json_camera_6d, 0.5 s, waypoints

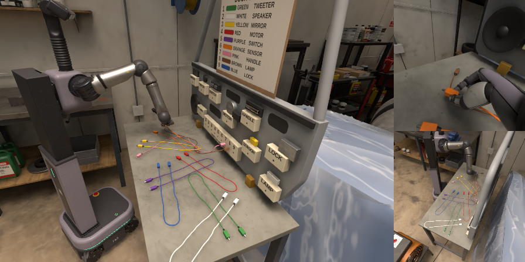R -224 -43 1365, -51 47 72, 66 -33 68, 2, tips 13 29 104, 13 50 106, 5 37 54, -9 36 47. Base. Camera 673, 3 -88 -48
{"arm": {"position": [-0.224, -0.043, 1.365], "rotation": [-0.555, -0.820, 0.139, 0.656, -0.328, 0.680], "gripper": 0.002, "thumb": [0.013, 0.029, 0.104], "index": [0.013, 0.050, 0.106], "middle": [0.005, 0.037, 0.054], "ring": [-0.009, 0.036, 0.047]}, "base": [0.000, 0.000, 0.000]}

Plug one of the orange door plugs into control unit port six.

{"arm": {"position": [-0.198, -0.066, 1.320], "rotation": [-0.442, -0.867, 0.232, 0.782, -0.245, 0.573], "gripper": 0.000, "thumb": [0.015, 0.049, 0.097], "index": [0.017, 0.029, 0.097], "middle": [0.005, 0.038, 0.053], "ring": [-0.009, 0.036, 0.047]}, "base": [0.000, 0.000, 0.000]}
